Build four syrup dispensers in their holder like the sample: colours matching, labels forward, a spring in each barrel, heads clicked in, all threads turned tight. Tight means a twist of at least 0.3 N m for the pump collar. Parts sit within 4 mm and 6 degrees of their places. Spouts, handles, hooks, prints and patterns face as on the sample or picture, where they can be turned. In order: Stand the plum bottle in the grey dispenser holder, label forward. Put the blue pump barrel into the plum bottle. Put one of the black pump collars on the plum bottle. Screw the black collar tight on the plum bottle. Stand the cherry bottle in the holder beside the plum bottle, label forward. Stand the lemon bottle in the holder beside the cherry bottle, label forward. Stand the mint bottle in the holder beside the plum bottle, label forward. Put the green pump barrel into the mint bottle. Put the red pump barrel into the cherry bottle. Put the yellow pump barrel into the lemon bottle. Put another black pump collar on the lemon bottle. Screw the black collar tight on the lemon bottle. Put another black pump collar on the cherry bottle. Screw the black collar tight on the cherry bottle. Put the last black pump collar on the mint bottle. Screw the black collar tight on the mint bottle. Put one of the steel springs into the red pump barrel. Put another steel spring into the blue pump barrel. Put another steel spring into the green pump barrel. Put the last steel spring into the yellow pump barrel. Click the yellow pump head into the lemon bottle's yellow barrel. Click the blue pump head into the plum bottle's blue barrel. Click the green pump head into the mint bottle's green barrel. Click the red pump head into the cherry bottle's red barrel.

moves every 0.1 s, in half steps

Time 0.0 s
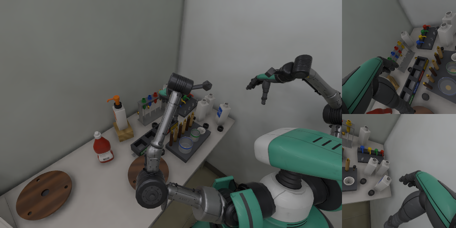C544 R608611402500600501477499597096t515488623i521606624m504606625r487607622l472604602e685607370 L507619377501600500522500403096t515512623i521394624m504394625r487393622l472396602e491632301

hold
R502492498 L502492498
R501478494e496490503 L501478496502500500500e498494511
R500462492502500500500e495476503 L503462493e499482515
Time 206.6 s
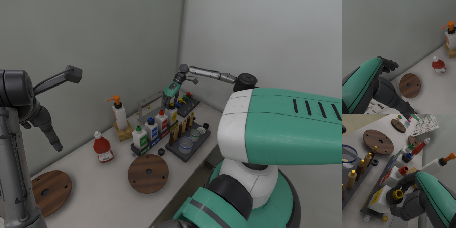C544 R509658432500600500431500428035t515523624i523578625m506569625r490540566l479539559e601612423 L426588313501600500575500433096t515512623i521394624m504394625r487393622l472396602e456607251

Rt500503500i501500500
Rt500504500
hold
Rt500504500
Rt500502499i500498500m500497499
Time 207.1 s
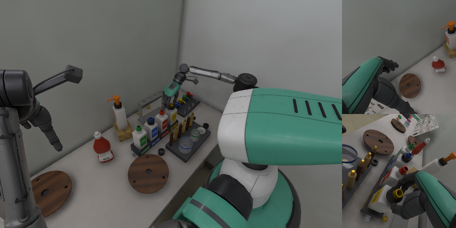C544 R509659432500600500431500428032t515527624i524578625m506571626r490540566l479539559e601612423 L426588313501600500575500433096t515512623i521394624m504394625r487393622l472396602e456607251

Rt500507498i499495500m500494498r500500498l500500498
Rt501512496i499492499m500492497r500500497l501500497
R500500500500512500500
R500500502500538500500t501513497i499493499m500494498r500500497l501501497
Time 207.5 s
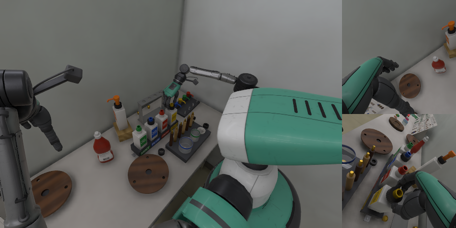C544 R509659432500600500426500433029t515529623i524576625m506569624r490540563l479539557e602612423 L426588313501600500575500433096t515512623i521394624m504394625r487393622l472396602e456607251

R502498502502566500500r500500497
R502498502502590500500i499493499m500494499r500500497l500500498e568486492
R502500500500600500500t502514496i499492499m500493498r500500497l500500498
R500500500500598502500t502515496i499491499l500500498
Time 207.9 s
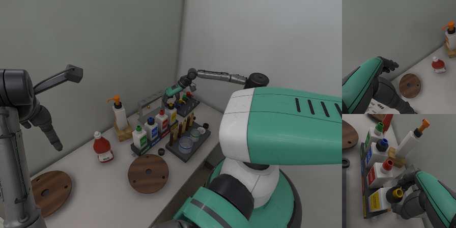C544 R510659433500600500400500491028t515529624i524576625m506568625r490540559l479540554e614609421 L426587313501600500575500433096t515512623i521394624m504394625r487393622l472396602e457607250

R500500500500594502500t503517495m500492498r500501497l500501498
R498500500500594500500l500501498e509480494
R500502500500594500500t503518494i499490498m500491497
R500502500500598500500t503518495r499501499l500501499e467472501
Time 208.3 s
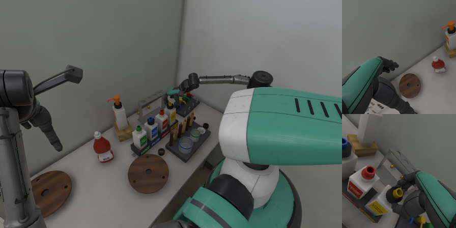C544 R510659432499600500416500555027t514529624i524575625m506568625r491541557l478541551e617606420 L426588313501600500575500433096t515512623i521394624m504394625r487393622l472396602e457607250

R500502502500604500500
R499502504502608500500
R496502503502608500500t505519494m500496499r500502499e410470498
R496502503502596498500t507519494m500500501
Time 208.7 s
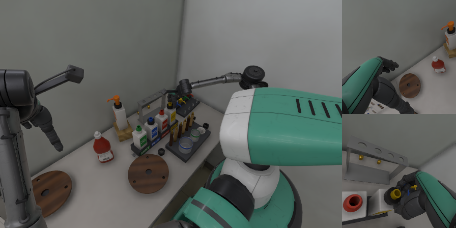C544 R511659432498600500477500597020t509530623i524570624m506561623r490543556l478541551e603600421 L426587313500600500575500433096t515512623i521394624m504394625r487393622l472396602e456607250

R495500503502580498500t510518495i499496500m500499500
R493500504502564498500t508518495i499495499m500496499
R493500506500552500500e449490490
R493500506500546500500
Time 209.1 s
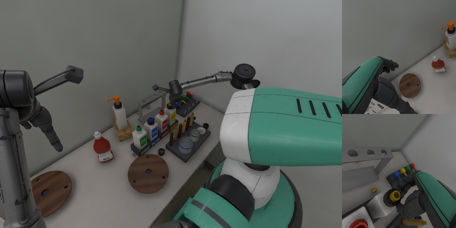C544 R511659432498600501520500598012t504534622i523566624m506558622r490543556l478542551e591598419 L426587313501600500575500433096t515512623i521394624m504394625r487393622l472396602e457607250

R493500506500542498500t513517496i500495500m500498500
R491500506500528498500t515516497i500496500m500498500
Rt513514497i500496500m500497500
R491498506500504500500t513514497i500496499m500497499
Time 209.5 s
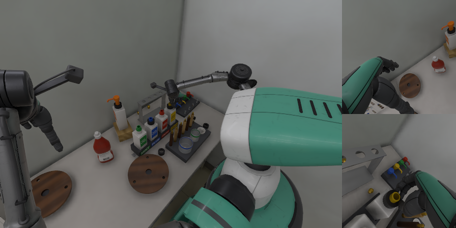C544 R511659432499600501535499594002t503542620i523563624m506555622r490543556l478542551e586598418 L426587313501600501575500433096t515512623i521394624m504394625r487393622l472396602e457607250

Rt513512497i500495499m500497499
R489500504t513512497m500496499
Ri499497500
Rt511508498m499494498
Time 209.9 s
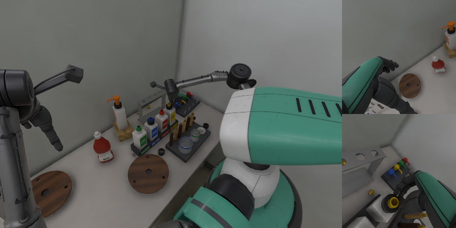C544 R510658433499600501536499593000t506548619i522558623m507558624r490543556l478542551e585598418 L426588313501600500575500433096t515512623i521394624m504394625r487393622l472396602e457607250

Rt511507498i500498499m499492497
Rt510508498i500498499m499491497
Rt510507498
R499502496t509497502i500505502m500499499r500499502l500499501
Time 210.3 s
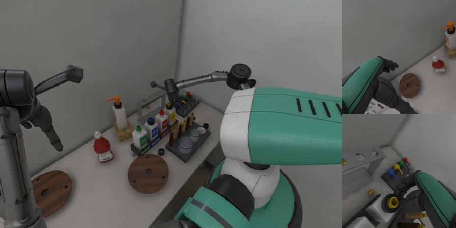C544 R511658433498600501536499593000t506549619i522557622m506558625r490543556l478541551e585598418 L426587313501600500575500433096t515512623i521394624m504394625r487393622l472396602e457607250

R503504495t507479505i501516503m500512501r500499504l500499503
R503504493t505467505i501522503m500521501r500497507l501498507
Rt505463505i501518501m500519501r500498507
Rt508464503r500499505
